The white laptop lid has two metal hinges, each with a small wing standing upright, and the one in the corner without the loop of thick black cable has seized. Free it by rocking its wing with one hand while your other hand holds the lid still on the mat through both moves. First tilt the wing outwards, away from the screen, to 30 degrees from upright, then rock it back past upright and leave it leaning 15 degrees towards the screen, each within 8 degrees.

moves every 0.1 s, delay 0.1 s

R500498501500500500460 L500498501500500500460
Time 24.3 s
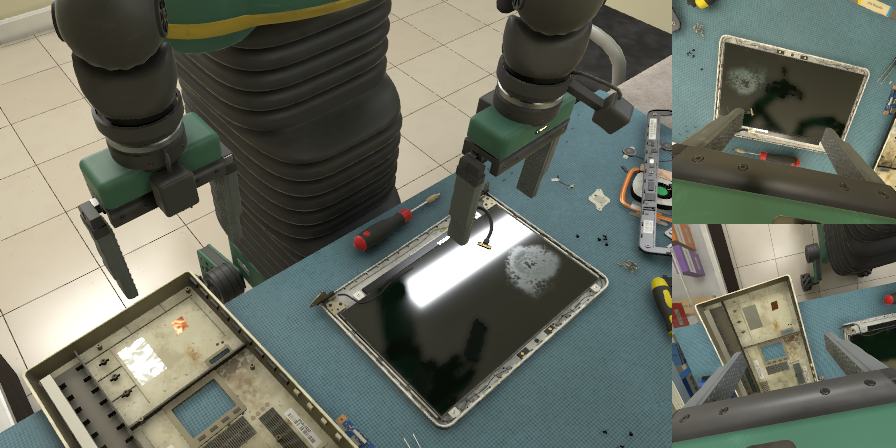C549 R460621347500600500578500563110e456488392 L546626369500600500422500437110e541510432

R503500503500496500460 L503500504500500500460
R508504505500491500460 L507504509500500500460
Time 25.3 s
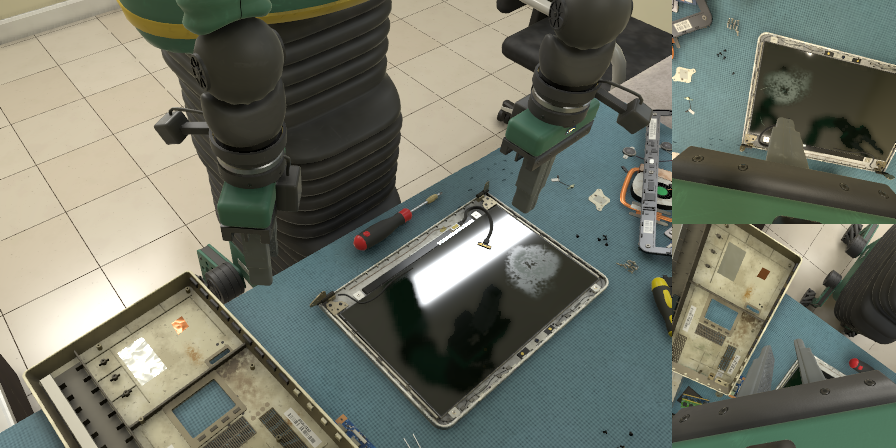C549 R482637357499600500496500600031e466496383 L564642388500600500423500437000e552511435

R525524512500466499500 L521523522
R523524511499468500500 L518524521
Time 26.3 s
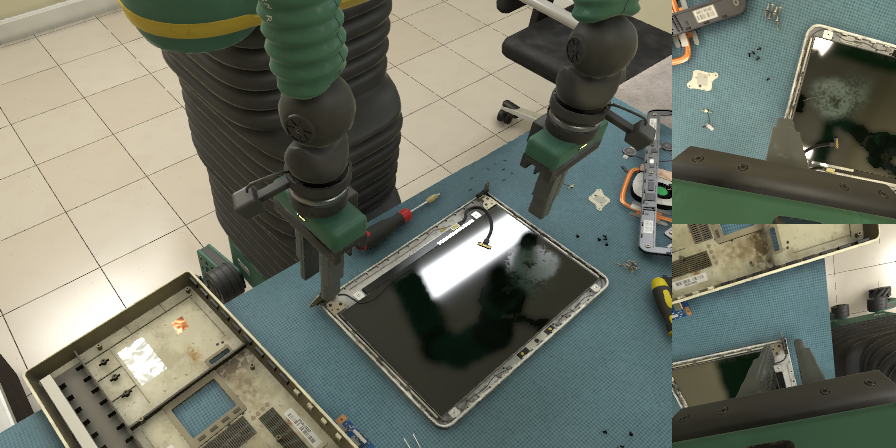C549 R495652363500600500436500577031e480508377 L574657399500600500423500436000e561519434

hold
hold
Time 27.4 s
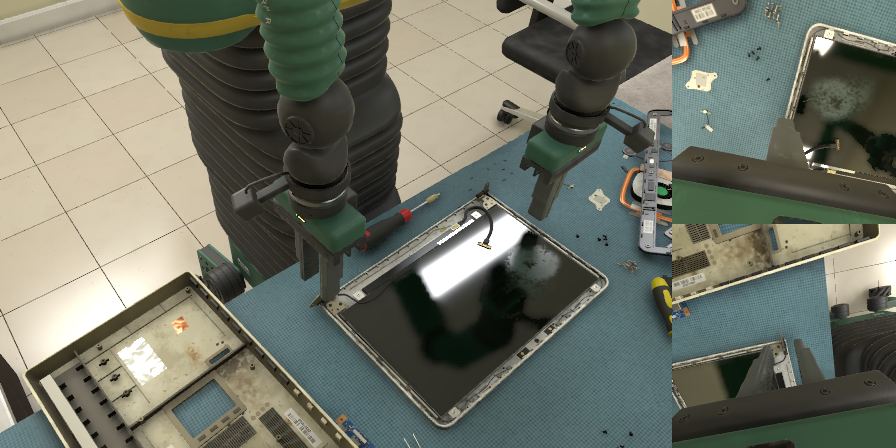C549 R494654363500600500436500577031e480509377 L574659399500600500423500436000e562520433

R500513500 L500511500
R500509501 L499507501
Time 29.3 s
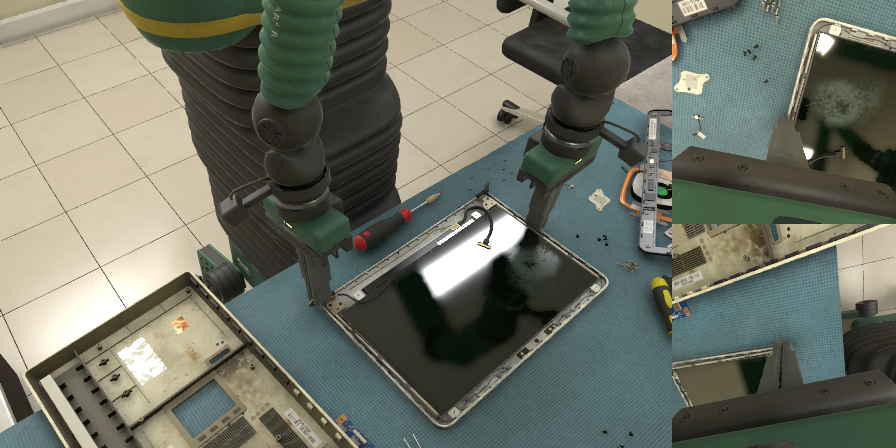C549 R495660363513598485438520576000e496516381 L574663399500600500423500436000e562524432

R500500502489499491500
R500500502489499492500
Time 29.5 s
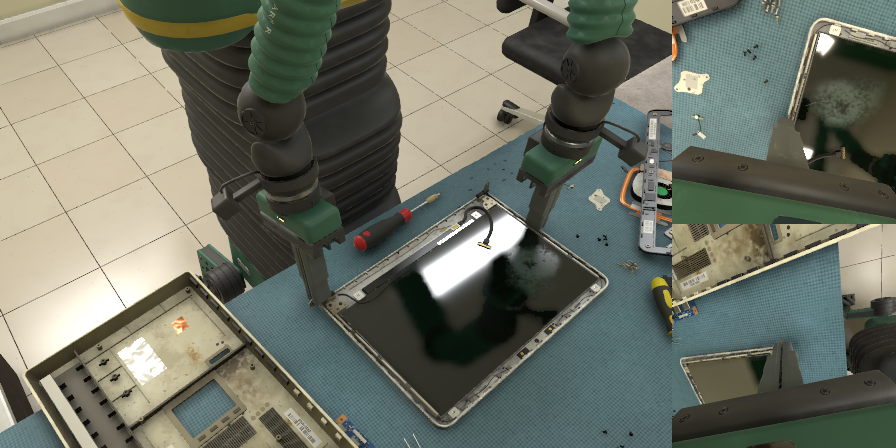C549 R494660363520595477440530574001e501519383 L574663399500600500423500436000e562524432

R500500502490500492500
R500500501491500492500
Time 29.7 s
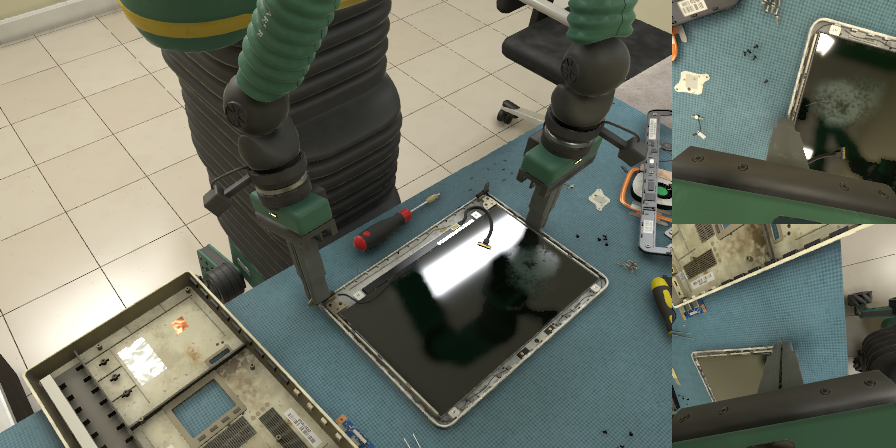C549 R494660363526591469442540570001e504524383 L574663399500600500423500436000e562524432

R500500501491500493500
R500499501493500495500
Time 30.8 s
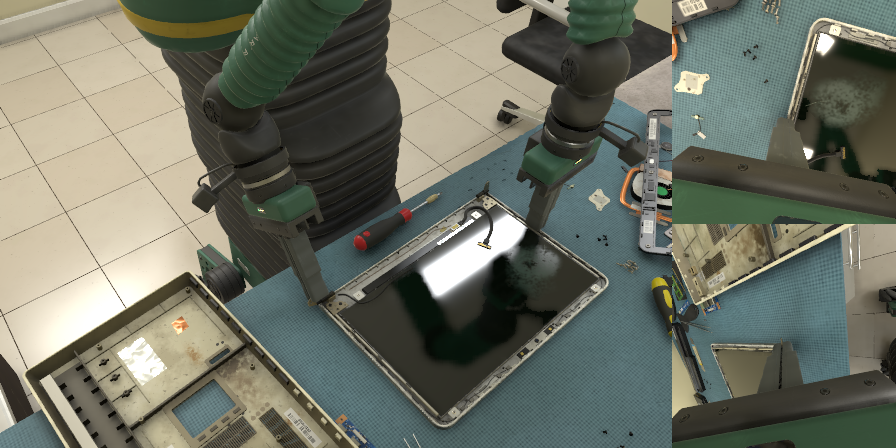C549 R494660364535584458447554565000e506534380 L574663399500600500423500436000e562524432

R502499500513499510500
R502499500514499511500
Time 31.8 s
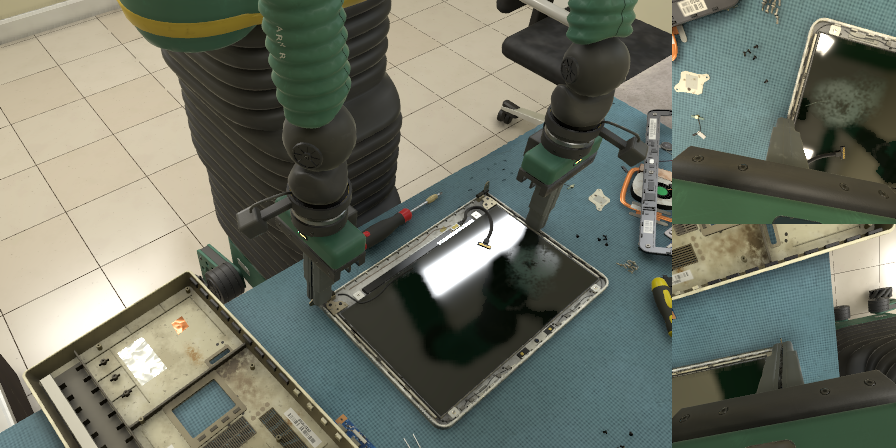C549 R494660363494600506436492577001e478518370 L574663399500600500423500436000e562525432

R502500499511500508500
R502500500508501506500
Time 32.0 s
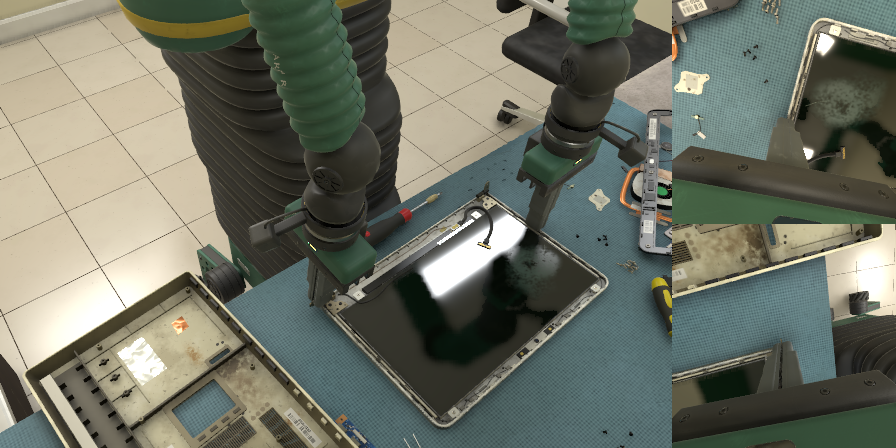C549 R495660363487598515437481575001e475522367 L574663399500600500423500436000e562524432

R502500501506501504500
R501500501503500502500
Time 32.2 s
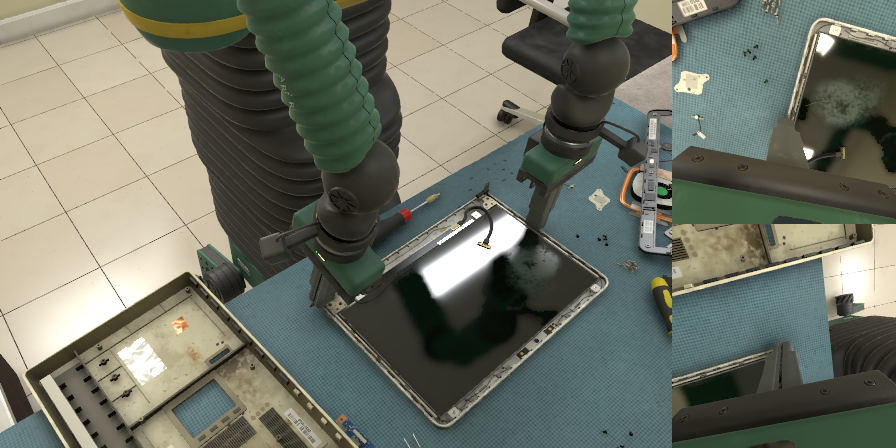C549 R495660363484597519438475575001e475523366 L574663399500600500423500436000e562524432

hold
hold
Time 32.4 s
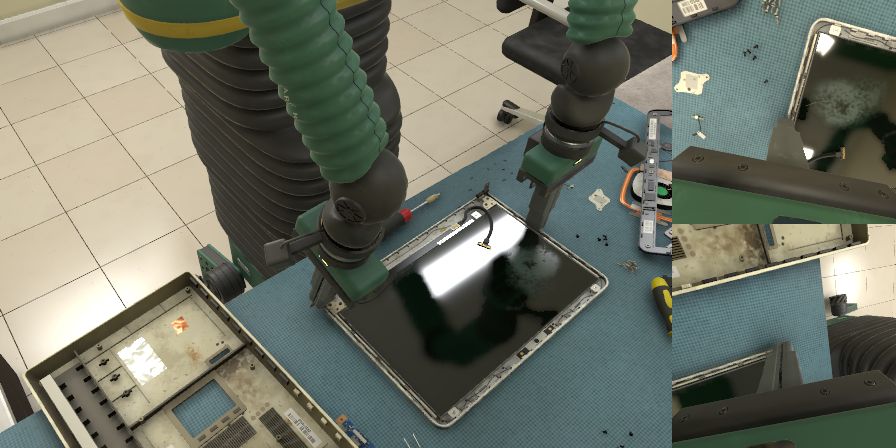C549 R495660363482596522439472574001e475525365 L574663399500600500423500436000e562524432

R501500501500500500519
hold
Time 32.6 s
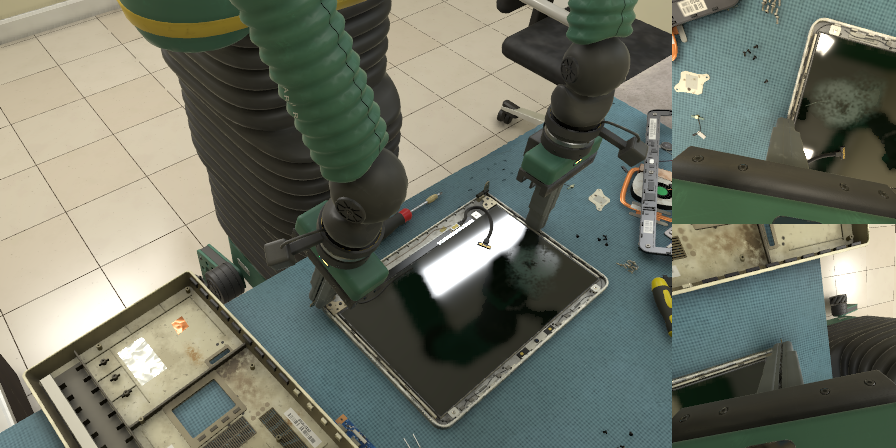C549 R495660363482596521439472574001e475525365 L574663399500600500423500436000e562524432

hold
hold
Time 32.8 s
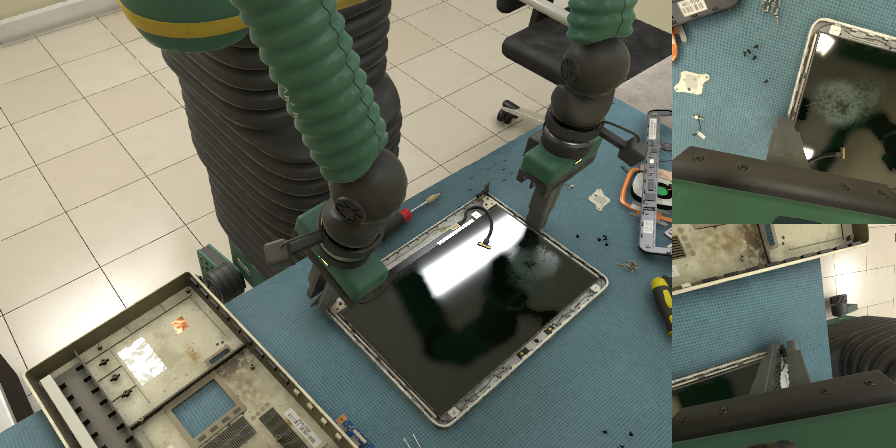C549 R495660363482596521439472574019e475525365 L574663399500600500423500436000e562524432

R501496500500500500504 L500500502
R501489500 L500494502
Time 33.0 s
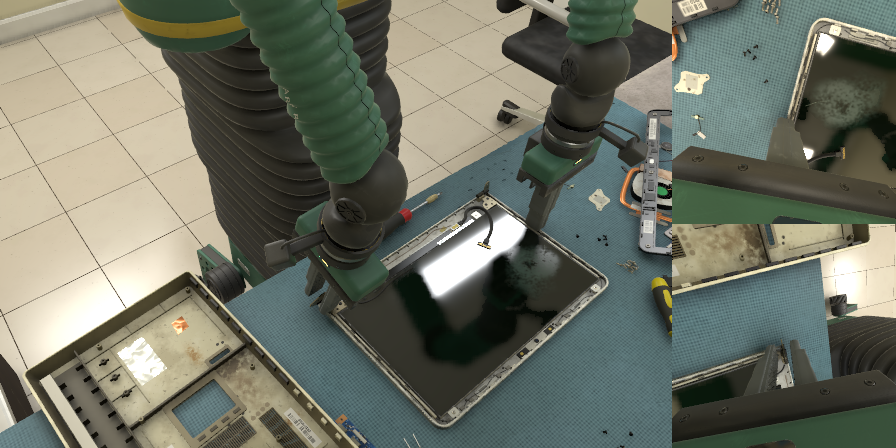C549 R495660363482596521439472574020e475525365 L574663399500600500423500436000e562524432

R500479501500500500516 L500483502500500500522
R500470502 L499470501
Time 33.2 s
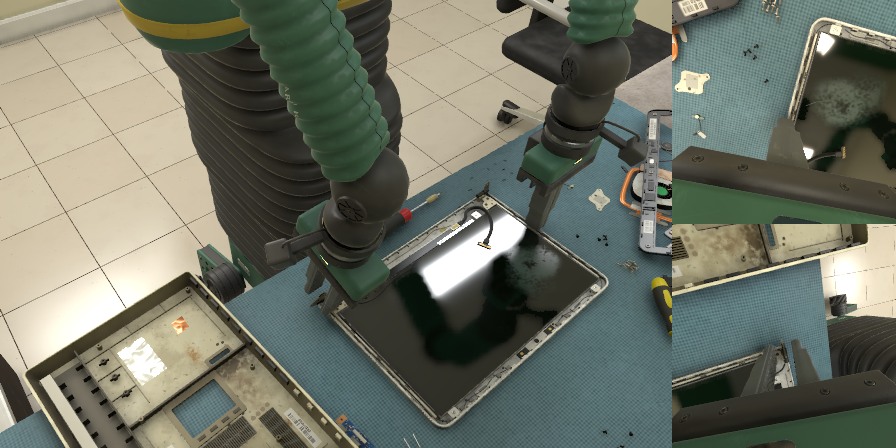C549 R495658362482596521439472574024e474524366 L574662399500600500423500436000e562524432

R499466502500500500507 L499465502500500500540
R499467502 L500467502500500500532
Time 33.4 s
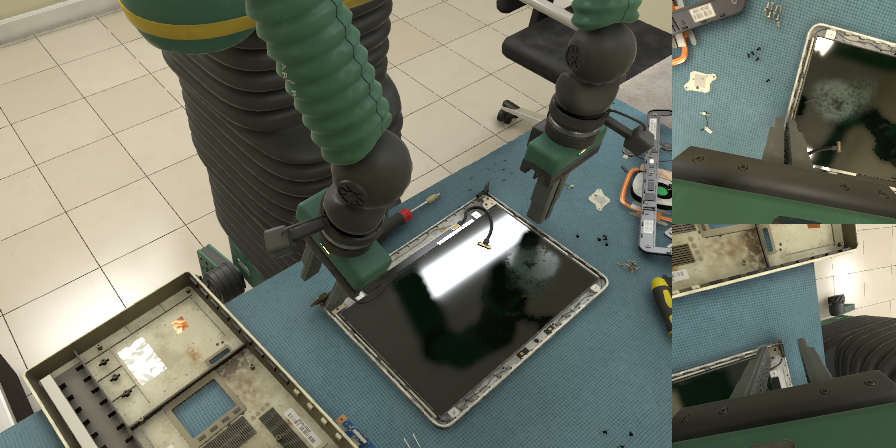C549 R495650362482596521439472574045e472516369 L574655399500600500423500436019e561516435

R500473502 L500473501
R500481501 L500481501
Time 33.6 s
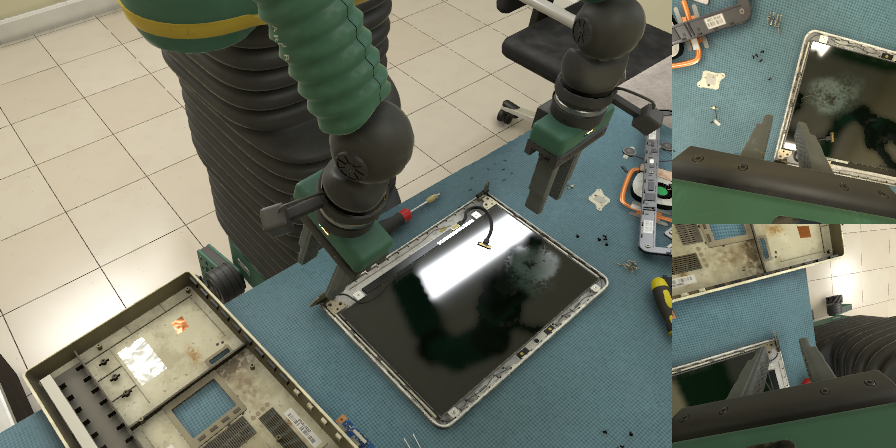C549 R495644363482596521438472574045e470512371 L574648399500600500423500436044e560511438

R500489501 L500489501
R500495501 L500495501
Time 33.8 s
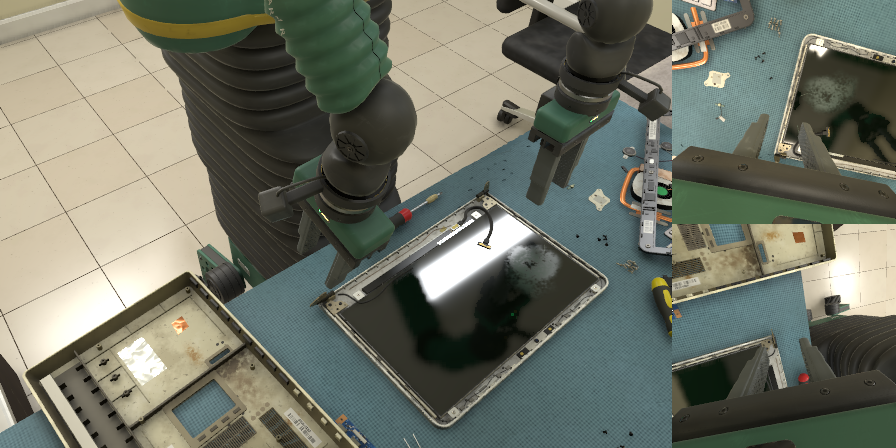C549 R495641363482596521438472574045e469510371 L574645399500600500423500436044e559510438

hold
hold
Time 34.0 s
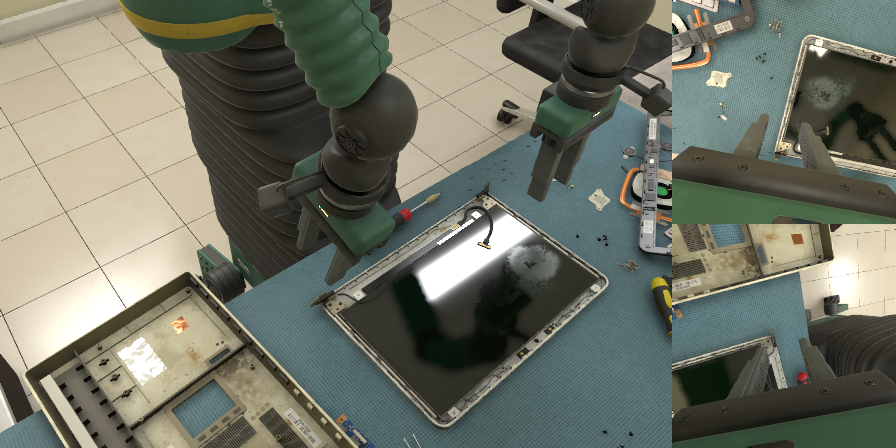C549 R495640363482596522438472574045e469510372 L574644399500600500423500436044e559510439

hold
R500514502496501497486 L500515501500500500460
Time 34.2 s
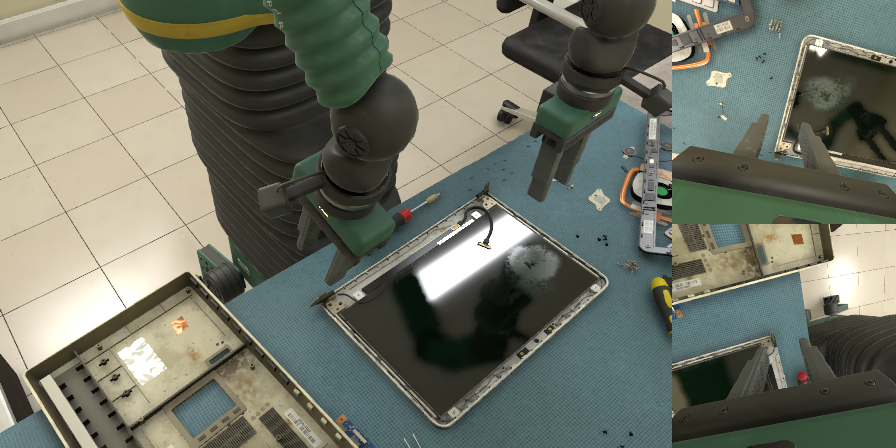C549 R495640363482596522438472574045e469510372 L574644399500600500423500436044e559510439

R499529502492501494500 L500530501500500500460
R500530502492500494500 L501532501500500500461
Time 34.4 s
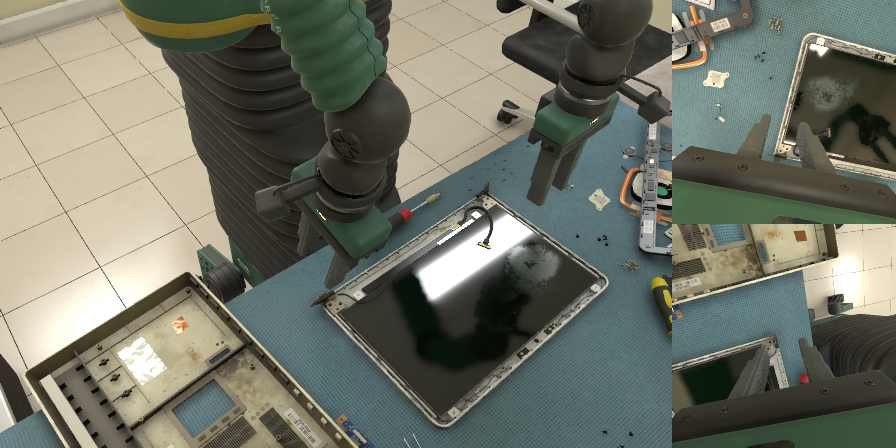C549 R495644363485597518438477575035e470510371 L574649399500600501423500436032e560511438

R501523501494500495500 L501525500
R500516501496500497500 L500518501
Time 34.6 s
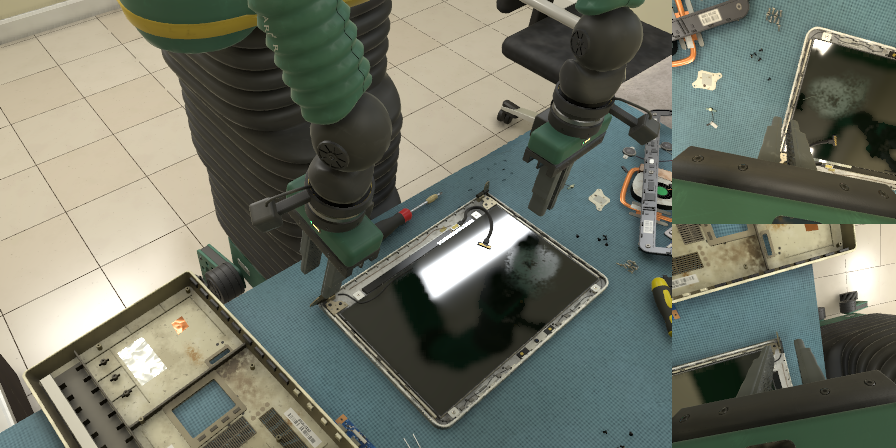C549 R495652363490599512437484576031e473513370 L574657399500600501423500436000e561519434

R499511501 L499513502
R500509501 L500510501
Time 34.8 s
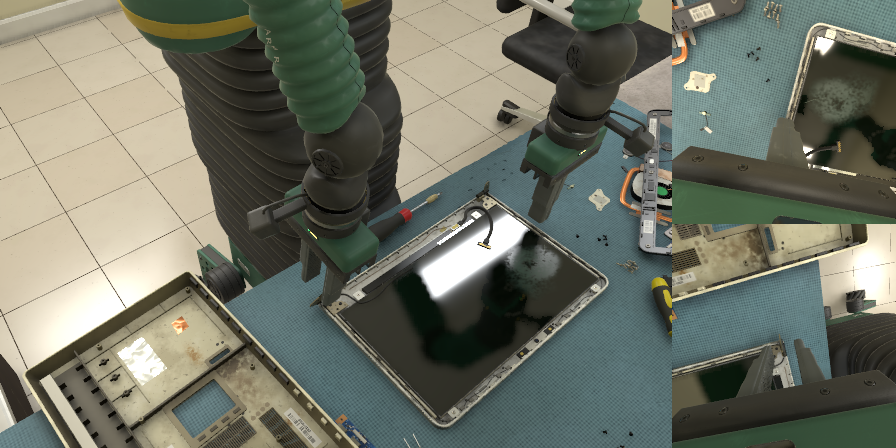C549 R495654363491599511437486576031e473514370 L574659399500600501423500436000e562521433

R500510501 L500509500
R500510501 L500507501
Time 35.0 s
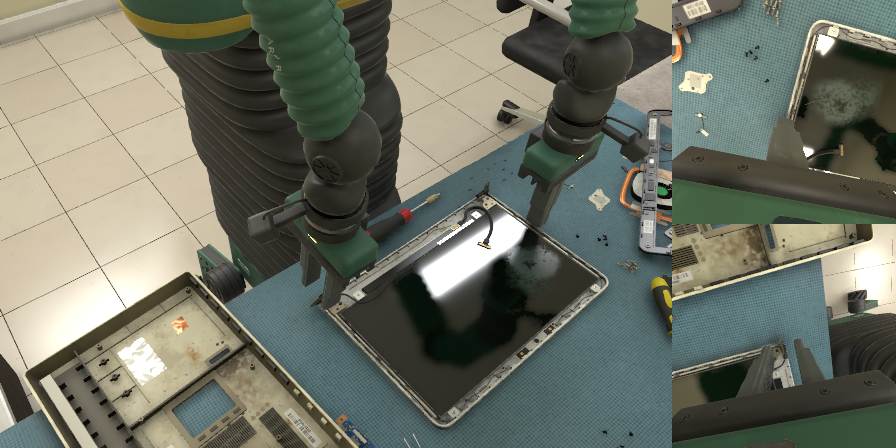C549 R495657363491599511437486576031e474516369 L574662399500600500423500436000e562523432

R500507501 L500505501
R500504501 L500503501
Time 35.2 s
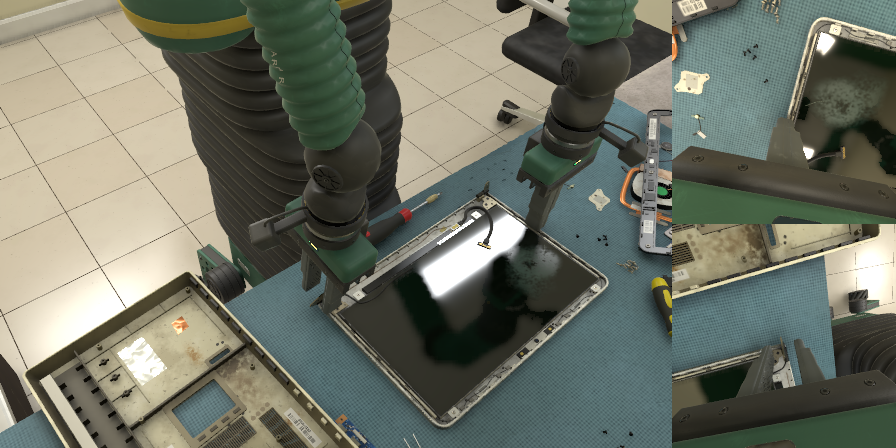C549 R495659363491599511437486576031e476519368 L574663399500600500423500436000e562524431

L500504501
R501500500
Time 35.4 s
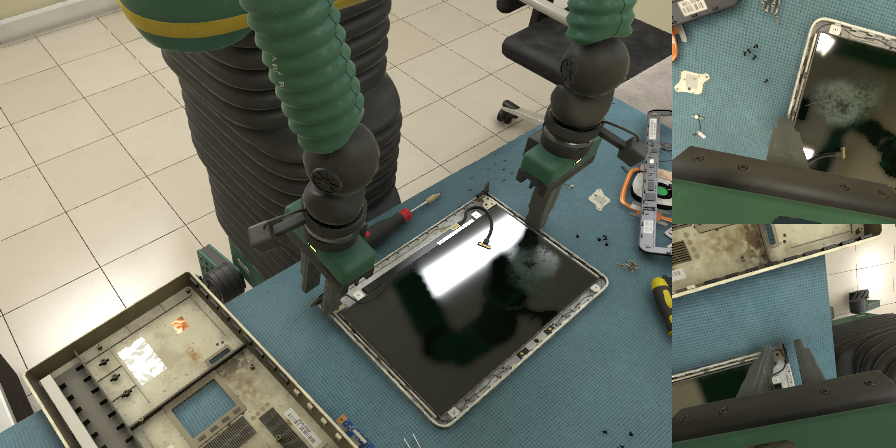C549 R495660363491599511437486576031e476519368 L574663399500600500423500436000e562524431

R500499501500500500470
R500499501
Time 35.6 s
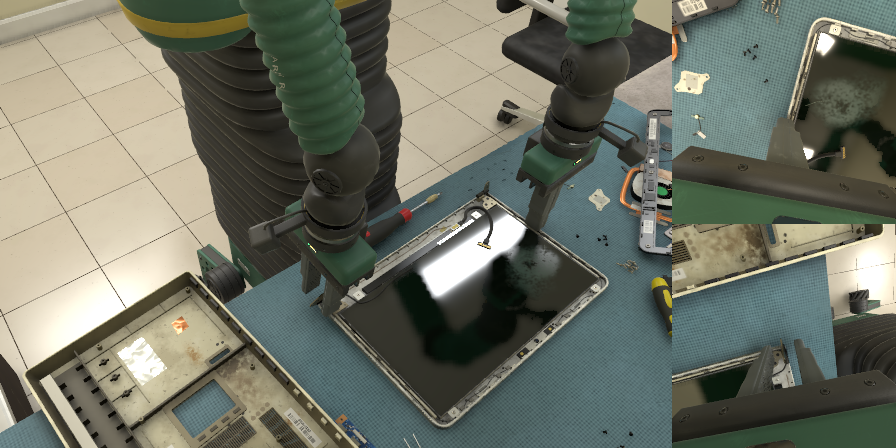C549 R495660363491599511437486576031e476519368 L574663399500600500423500436000e562524431

hold
hold
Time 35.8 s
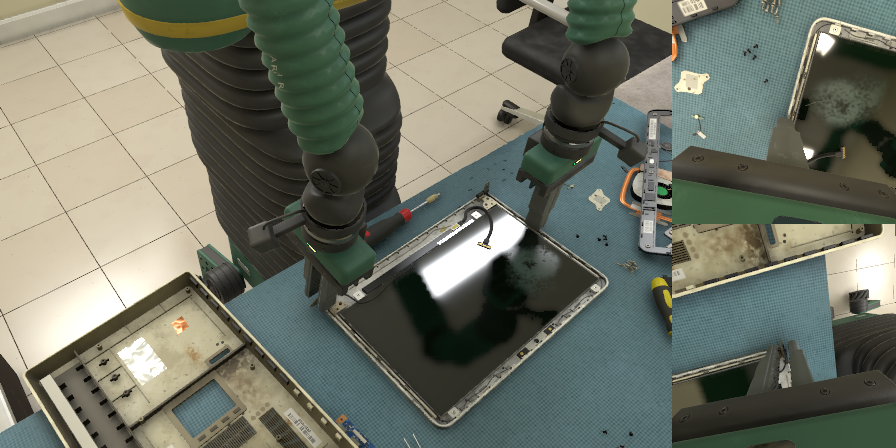C549 R494660363491599511437486576008e476519368 L574663399500600500423500436000e562524431

hold
hold
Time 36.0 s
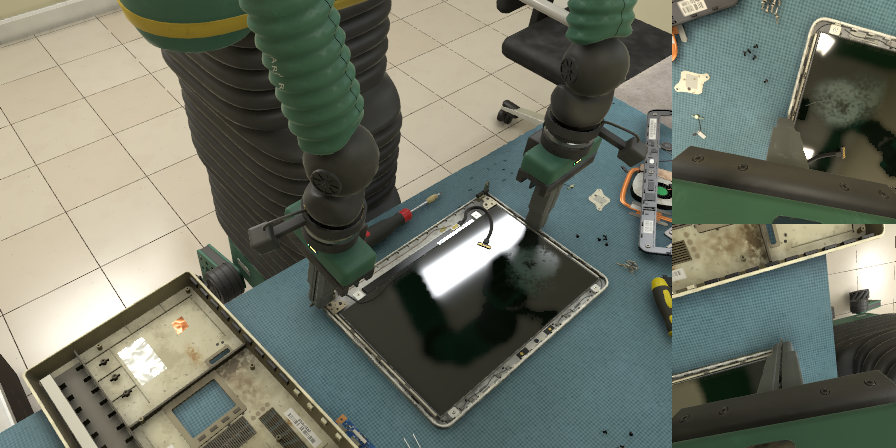C549 R495660363491599511437486577000e476519368 L574663399500600500423500436000e562524431

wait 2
R500499501503500503500
R501499501507500506500
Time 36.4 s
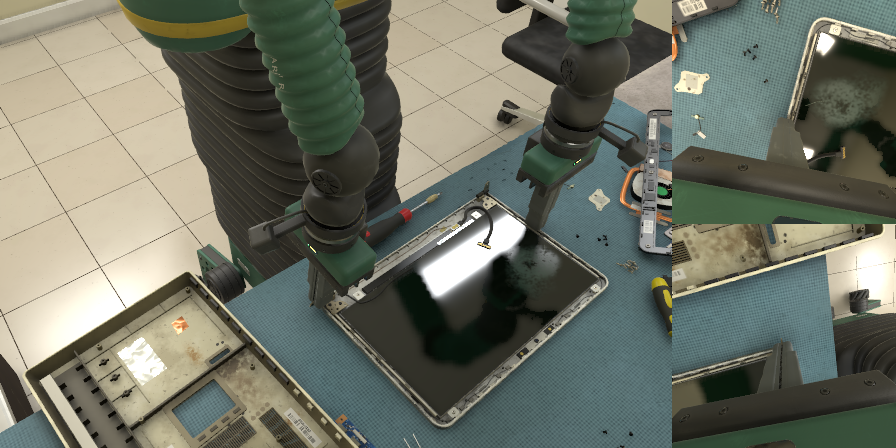C549 R495660363491599511437486577000e476519368 L574663399500600500423500436000e562524431

R501499500509499507500
R501499500510500508500
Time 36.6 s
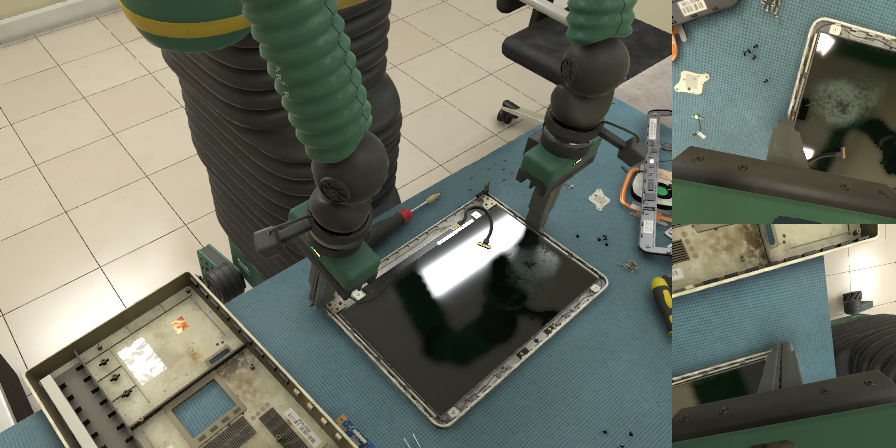C549 R495660363485597517438477575000e475524366 L574663399500600500423500436000e562524431

R501499500509500507500
R501499500506500505500
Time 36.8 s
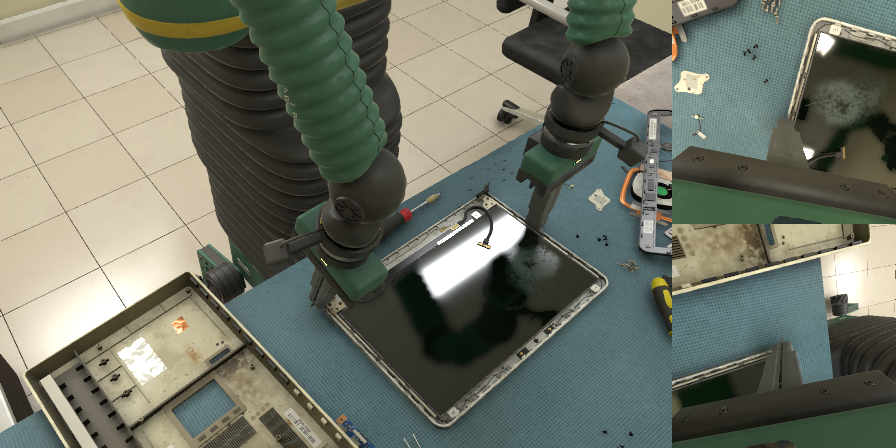C549 R495660363480595525440468573001e475528364 L574663399500600500423500436000e562524431

hold
hold
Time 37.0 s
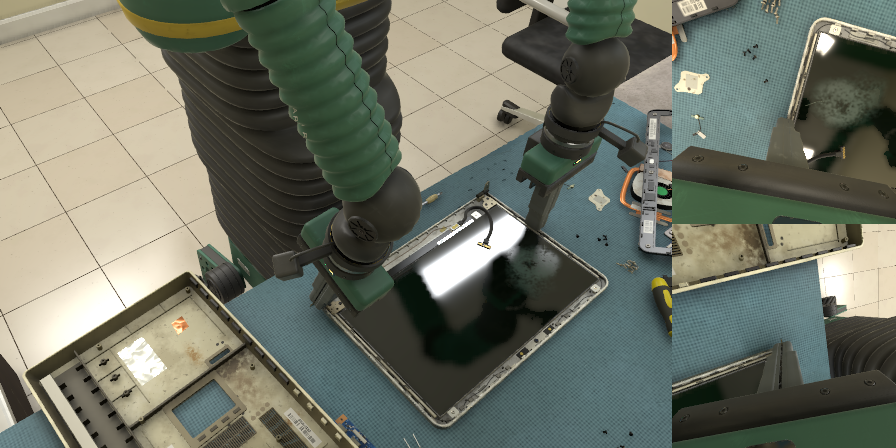C549 R495660363477593528441464572001e475529364 L574663399500600500423500436000e562524431

R501499501500500500500
hold
